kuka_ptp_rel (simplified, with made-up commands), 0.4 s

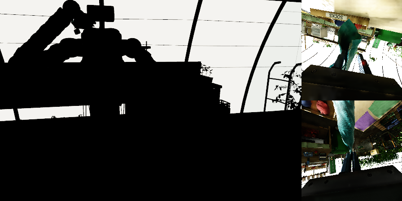R joints 69 32 -39 120 65 -88 26, 738 -36 1358, 54 54 -64, -70 71 1, 5. L joints 34 40 -73 129 -36 -67 79, 652 24 966, 96 -24 -10, 24 97 0, 38. Torso joints 755. Base. Camera 1862 -8 1282, -95 22 -23, 22 98 1

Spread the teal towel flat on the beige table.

R: PTP_REL {A1 0.05, A2 -0.01, A3 0.02, A4 0.02, A5 0.03, A6 -0.05, A7 0.03}
R: GRIP(7.1)
L: PTP_REL {A1 1.61, A2 -1.43, A3 0.29, A4 -2.87, A5 1.30, A6 1.25, A7 0.22}
